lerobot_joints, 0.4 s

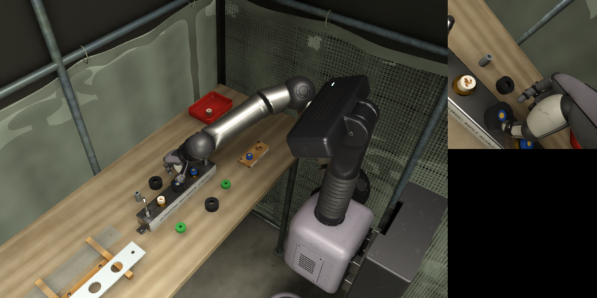R joints 135 16 62 102 -88 -64 84, 498 53 98, 0 -1 -100, 100 -1 0, 20, tips 13 16 105, 13 62 106, 5 36 62, -8 34 55. Torso joints 648. Base. Camera -94 566 977, 44 -55 -71, -79 -62 -1
{"j1.pos": 134.7, "j2.pos": 16.4, "j3.pos": 61.8, "j4.pos": 102.3, "j5.pos": -88.0, "j6.pos": -63.5, "j7.pos": 83.7, "grip.pos": 25, "thumb_x.pos": 12.6, "thumb_y.pos": 16.3, "thumb_z.pos": 104.6, "index_x.pos": 12.7, "index_y.pos": 62.3, "index_z.pos": 105.7, "middle_x.pos": 5.3, "middle_y.pos": 36.3, "middle_z.pos": 61.8, "ring_x.pos": -8.2, "ring_y.pos": 33.8, "ring_z.pos": 55.3, "t1.pos": 647.6, "forward.pos": 0.0, "left.pos": 0.0, "turn_left.pos": 0.0}

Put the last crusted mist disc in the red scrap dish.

{"j1.pos": 130.1, "j2.pos": 3.1, "j3.pos": 62.8, "j4.pos": 93.3, "j5.pos": -88.3, "j6.pos": -63.1, "j7.pos": 89.2, "grip.pos": 25, "thumb_x.pos": 12.7, "thumb_y.pos": 16.3, "thumb_z.pos": 104.6, "index_x.pos": 12.6, "index_y.pos": 62.2, "index_z.pos": 105.7, "middle_x.pos": 5.2, "middle_y.pos": 36.4, "middle_z.pos": 62.0, "ring_x.pos": -8.2, "ring_y.pos": 33.8, "ring_z.pos": 55.4, "t1.pos": 647.6, "forward.pos": 0.0, "left.pos": -0.1, "turn_left.pos": 0.0}
